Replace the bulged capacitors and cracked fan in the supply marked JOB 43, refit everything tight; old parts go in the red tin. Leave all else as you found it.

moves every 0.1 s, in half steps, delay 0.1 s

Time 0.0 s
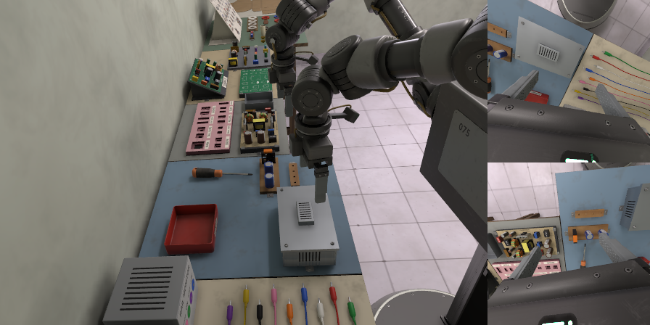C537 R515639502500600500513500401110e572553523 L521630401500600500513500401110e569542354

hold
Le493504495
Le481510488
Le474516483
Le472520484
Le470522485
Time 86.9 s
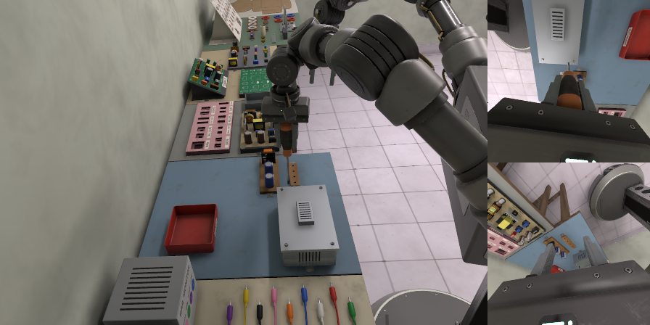C537 R547637529487594469592500462056e620569548 L513637446500600499408500540029e543554387

L532500500502610499500
L534498499500610500500
L534498499500610500500e518482495
L533498497500610500500e509488492
L533498497500610500500e512486493
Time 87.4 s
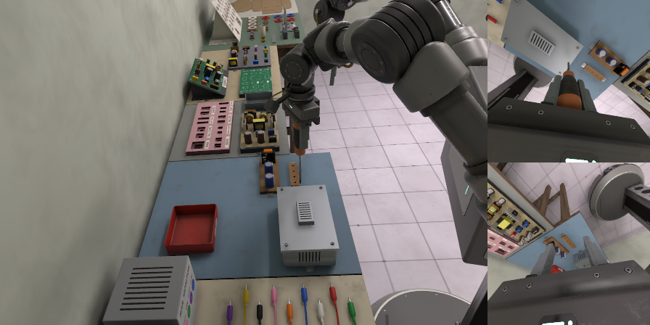C537 R547637529487594469592500462056e620569548 L522636446500600499485500599029e548548385

L530498496500610500500e512486493
L533498497500612500500e516484496
L533500497500612500500e512486493
L531500498500612500500e513488495
L524502498500610500500e509492495
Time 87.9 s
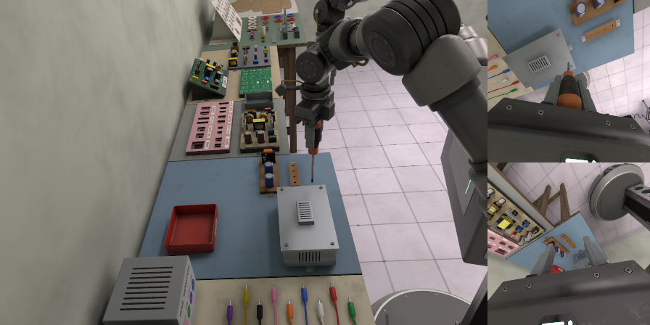C537 R547637529487594469592500462056e620569548 L530636445499600500575501566029e552545383

L517502497500610500500e504496495
L512504497499612498500e501498497
L510508497499612498500e497500499
L506510499500610500500e497502499
L504508500500610500500
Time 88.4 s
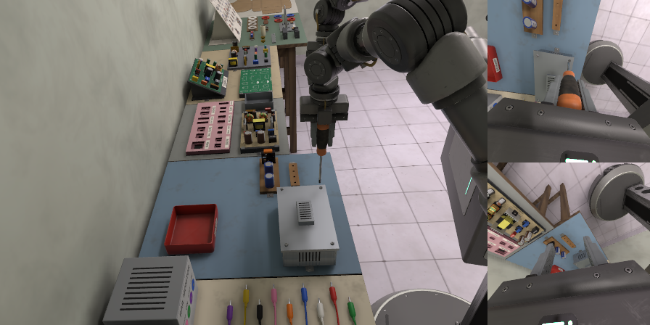C537 R547637529487594469592500462056e620569548 L534638444500600500596500472029e552544383

L502508499500612500500e497502499
L501508497500612500500e487506498
L499508498500610500500e491504501
L497508499500604500500e495506503
L500512500500566500500e492508502
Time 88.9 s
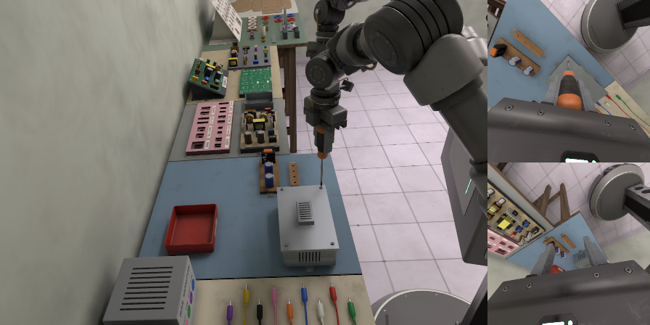C537 R547637529487594469592500462056e620569548 L534640444500600500528500404029e551545383

L500514500500526500500
L500508500
hold
hold
hold
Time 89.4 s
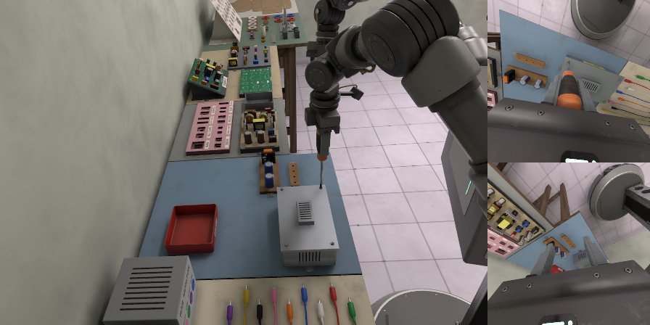C537 R547637529487594469592500462056e620569548 L534641444500600500508500400029e551546384

L500506500499452498500
L500506500500402500500
L502504499502380499500
L502504499502378499500
L500504500502380499500
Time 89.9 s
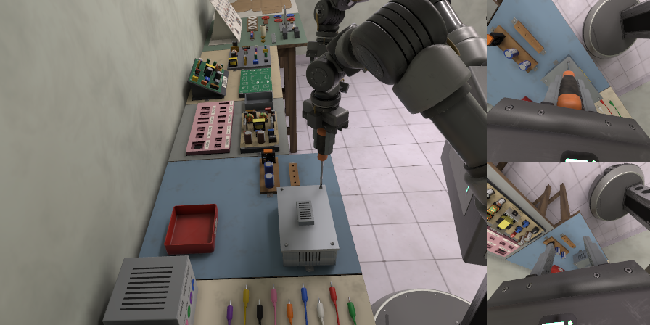C537 R547637529487594469592500462056e620569548 L534641445499600500574501433029e546549383

L501504502502376499500
L501504502500378500500
L501504502500380500500
L500502500502380499500e478522501
L500502500502380499500
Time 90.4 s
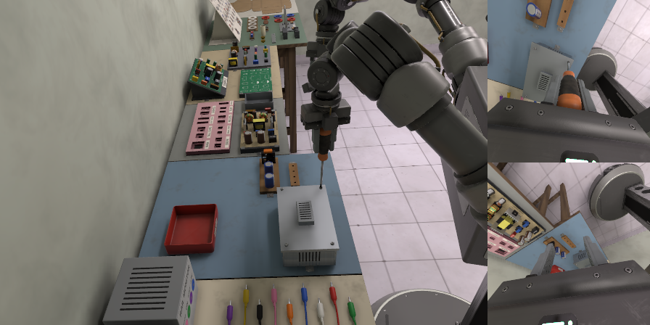C537 R547637530487594469592500462056e620569548 L535642445499600500594501535029e539555383

L498502501502380499500
L498502501500378500500
L498502501500380500500e489514502
L498502501500380500500e496506500
L499502498500380500500e502498499
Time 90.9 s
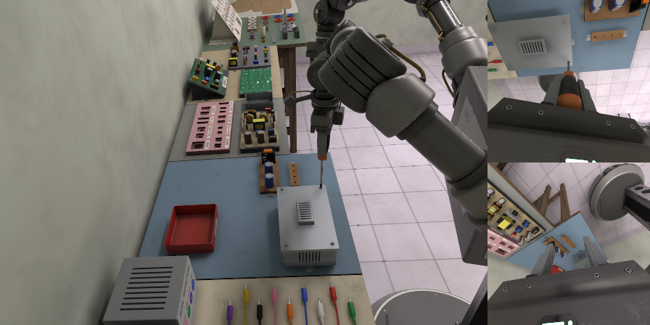C537 R547637529487594469592500462056e620569548 L534642445500600499514501599029e536560383

L499502498500378500500e500500500
L499502498500380500500e500500500
L498502501500380500500e501500502
L499502498499380498500e498502501
L499502498500380500500e500500500
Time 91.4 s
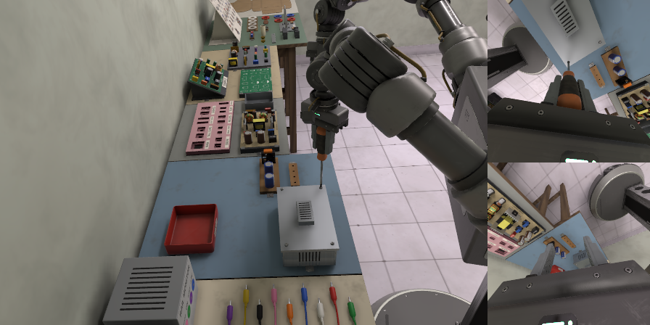C537 R547637529487594469592500462056e620569548 L534642445500600500418500557029e536559383

L499502498500382500500e495506499
L499502498500380500500e497502499
L499502498499380498500e495506499
L499502498500390500500e499500498
L500502500500428500500
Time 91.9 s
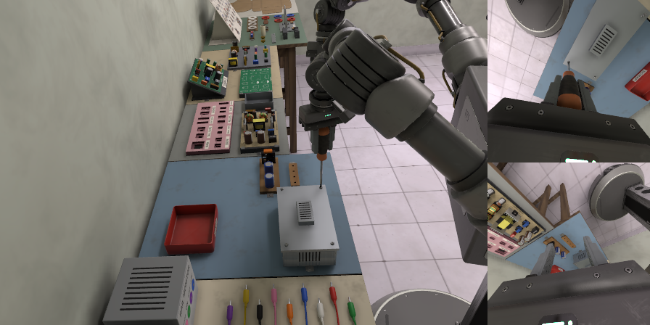C537 R547637529487594469592500462056e620569548 L534642445500600500410500456029e535560383

L500502500500472500500e502496499
hold
hold
L500496500
L502492499500508500500
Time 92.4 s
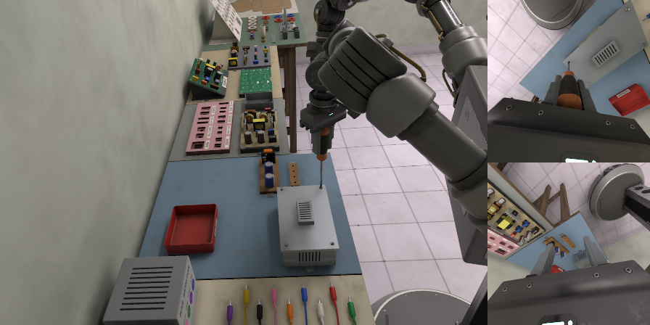C537 R547637529487594469592500462056e620569548 L534641445500600500416500445029e535559383

L502490499500548500500
L502494499500592500500e520478498
L500498500500616500500
L501500502500620500500
L501498502500620500500e526476501
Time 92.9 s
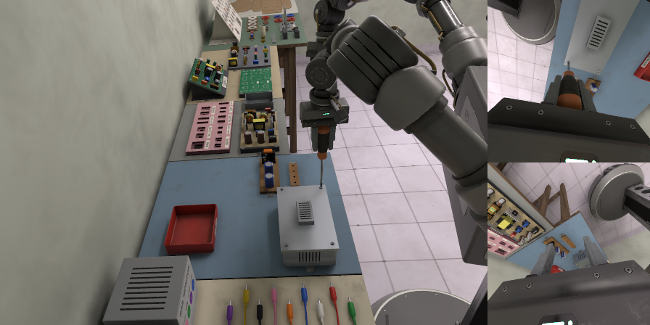C537 R547637529487594469592500462056e620569548 L534640445500600500402500519029e540555383

L500500500500618500500
L500498500500620500500
L502500499500620500500e529476502
L502500499500618500500
L502498499500618500500
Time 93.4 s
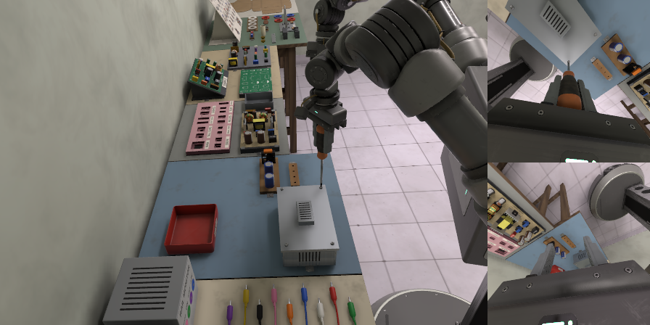C537 R547637529487594469592500462056e620569548 L534641445500600499470501596029e547549384

L502498499500618500500
L502500499500618500500
L501500497502620499500
L501498497502618499500e505494497
L499498498500618500500e496500498
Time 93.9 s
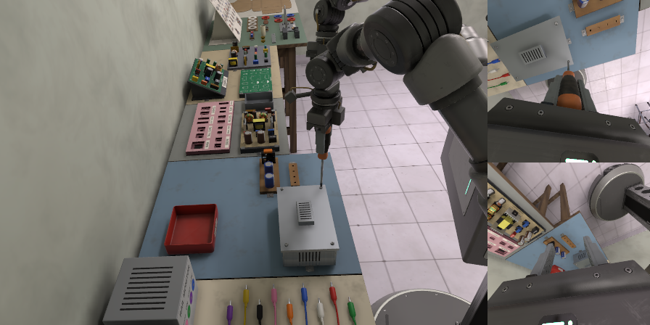C537 R547637530487594469592500462056e620569548 L535640445500600500570500572029e552545384

L499500498500620500500e497500499
L499500498500620500500e499500498
L500500500500620500500e498502497
L500500500500618500500e499500498
L499500498500618500500e499498498
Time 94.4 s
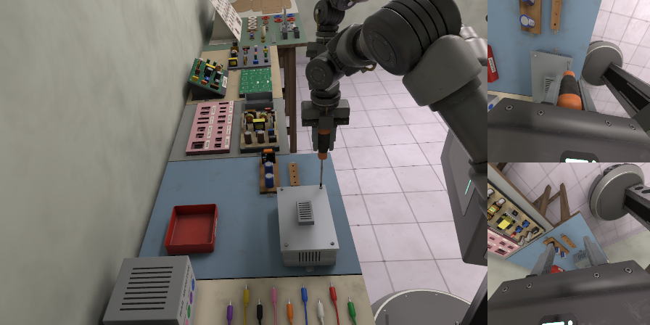C537 R547637529487594469592500462056e620569548 L534641445500600500596500473029e551546384

L499500498500620500500e496500498
L499500498500610500500
L499504498500572500500
L502510499500522500500
L503508501500458500500
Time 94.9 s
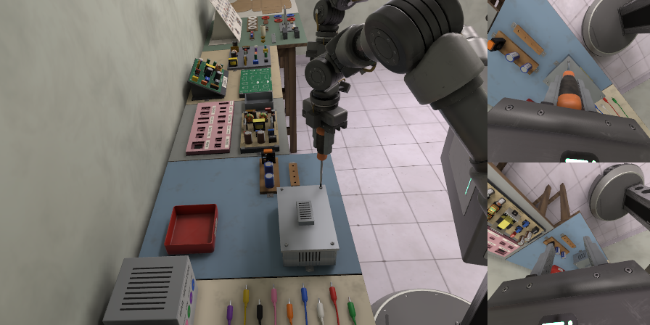C537 R547637529487594469592500462056e620569548 L534642445500600500553500415029e552545384

L500504500500408500500
L500504500502384499500
L500504500502380499500
L500504500502378499500
L500504500502378499500
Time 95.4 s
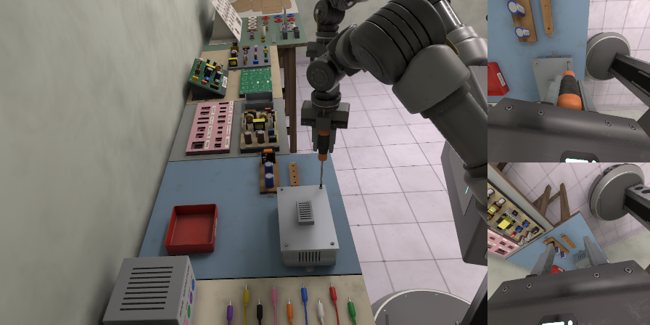C537 R547637529487594469592500462056e620569548 L534642445499600500600501493029e545550383

L500504500502378499500
L500504500500378500500
L498504501500378500500
L498504501499378498500
L498504501502380499500e480522502
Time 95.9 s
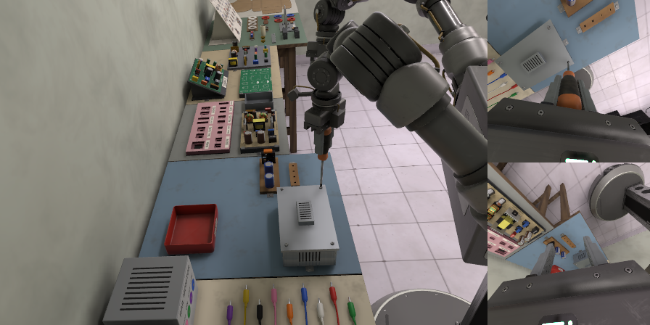C537 R547637529487594469592500462056e620569548 L534642445499600499553501585029e539556383

L500504500500378500500e487516501
L500504500500378500500
L497504499500376500500e485520502
L497504499501378497500e490510499
L499504498502378499500e497502499
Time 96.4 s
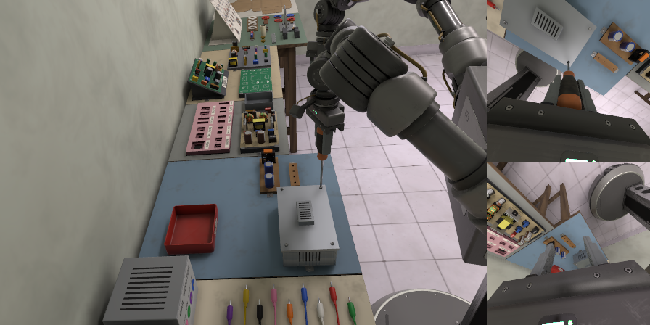C537 R547637530487594469592500462056e620569548 L534641445500600500450500586029e536559383

L499504498500380500500e498502501
L499504498500378500500e498502501
L499504498499378498500e496504500
L499504498499378498500e497502499
L499504498500378500500
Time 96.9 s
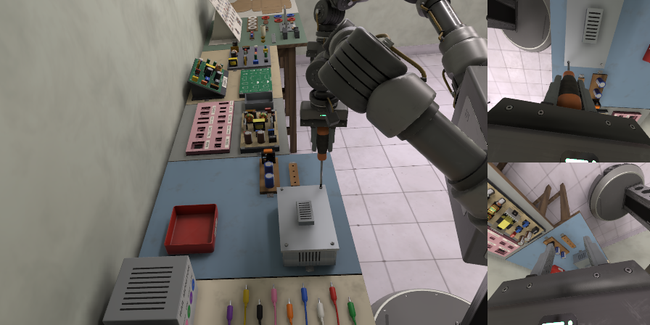C537 R547637529487594469592500462056e620569548 L534641445500600500400500496029e535559383

L501504497500388500500e497504499
L499504498500426500500
hold
L500504500
L500504500500498500500
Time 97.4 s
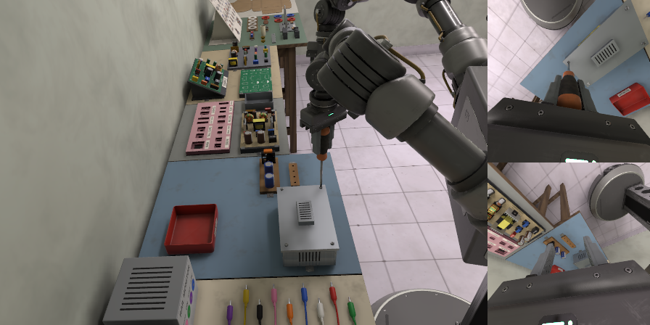C537 R547637529487594469592500462056e620569548 L534641445500600500416500446029e535560383

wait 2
L500498500
L500492500499506498500e508488498
L500490500499546498500e515480498
L502494499500592500500e521476500
L503498501501614502500
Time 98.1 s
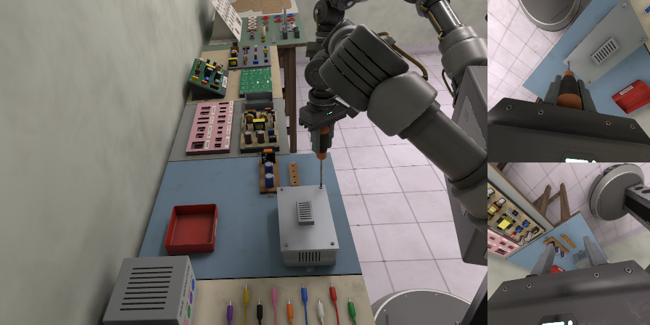C537 R547637529487594469592500462056e620569548 L534640445501600500406501466029e538557383

L501498502500618500500
L500498500500618500500e526476501
L500500500500618500500
L502500499500618500500
L502498499500618500500e527476503
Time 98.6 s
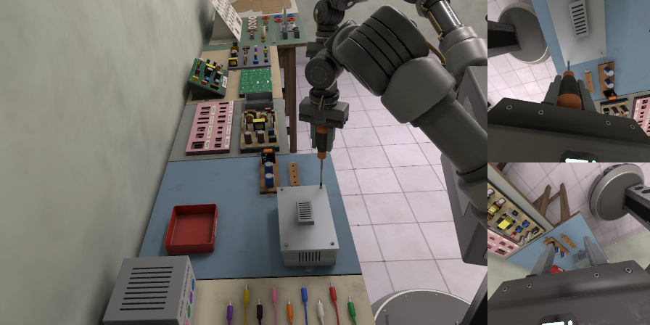C537 R547637529487594469592500462056e620569548 L534640445500600499425501567029e544551383

L502500499500618500500
L502500499500620500500
L502500499502620499500
L500498500502620499500
L499498498501618502500
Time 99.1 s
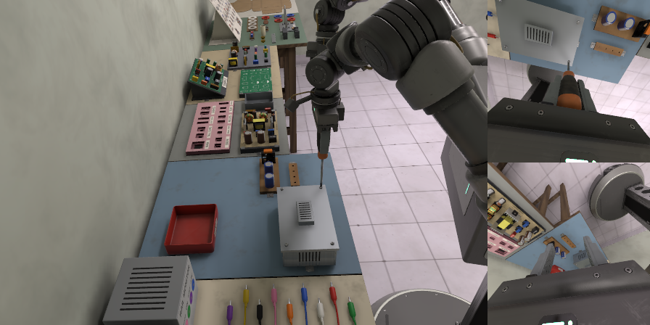C537 R547637530487594469592500462056e620569548 L534640445500600500523500597029e550546384

L501500497501618502500e509496499
L502500499500616500500e498502497
L501500497500620500500e497500499
L499498498500620500500e499498498
L499498498500618500500e496502498
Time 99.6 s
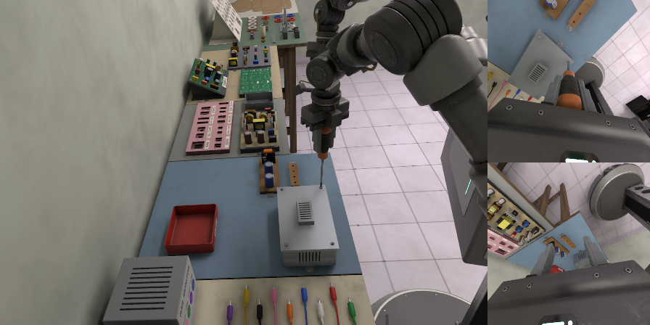C537 R547637529487594469592500462056e620569548 L534640445499600500597501526029e552545384

L499500498500622500500e499502498
L499500498500620500500e500500500
L499500498500620500500e497500499
L500500500500612500500
L500506500500572500500
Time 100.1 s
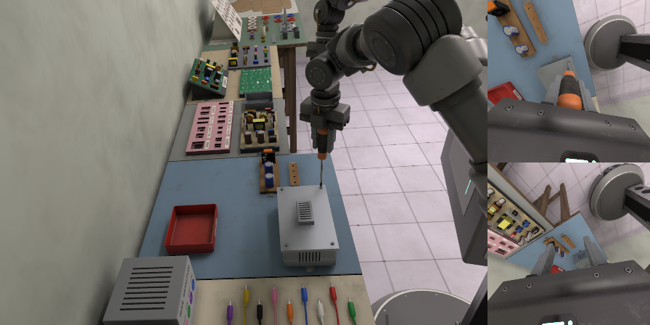C537 R547637529487594469592500462056e620569548 L534640445500600501569501427029e552545383

L502510499500520500500
L502508499500456500500
L500504500500408500500
L500504500501384497500
L500504500502380499500
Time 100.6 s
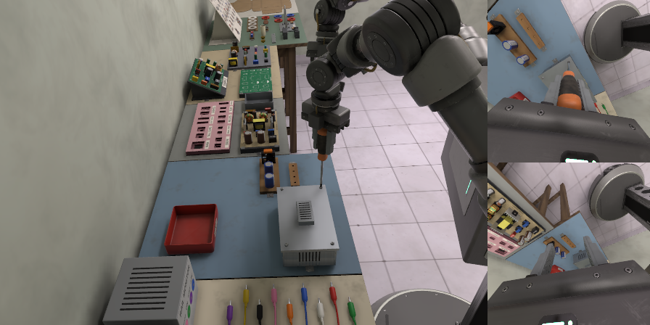C537 R547637529487594469592500462056e620569548 L534641445499600500582501443029e549547383

L500504500502378499500
L500504500500376500500
L500504500500378500500
L500504500500380500500
L500504500502380499500
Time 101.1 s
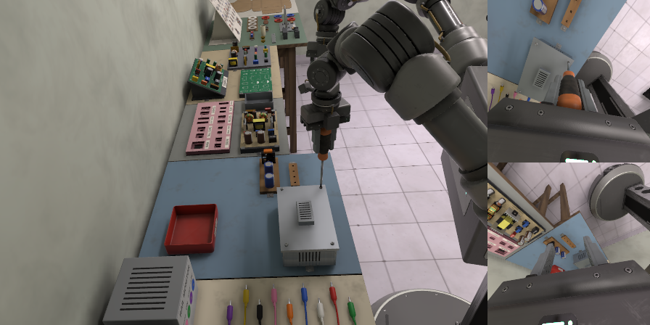C537 R547637530487594469592500462056e620569548 L535641445499600500589501545029e542553383

L498504501502378499500
L498504501501380497500e479524503
L498504501501376497500e485518502
L500504500500378500500
L500504500500380500500e484520500
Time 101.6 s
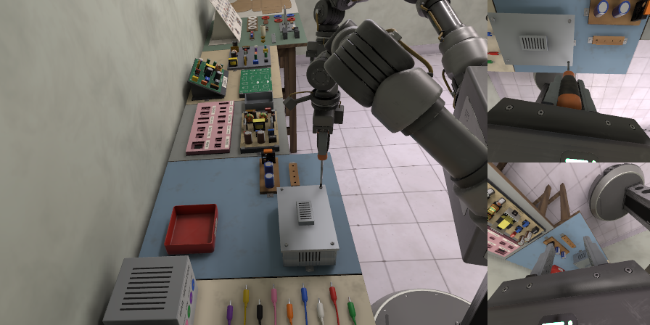C537 R547637529487594469592500462056e620569548 L534641445500600500502500600029e537558383

L499504498502378499500e488512500
L497504499502376499500e495504499
L499504498499378498500e496504500
L499504498499380498500e498502501
L499504498500378500500e496504498
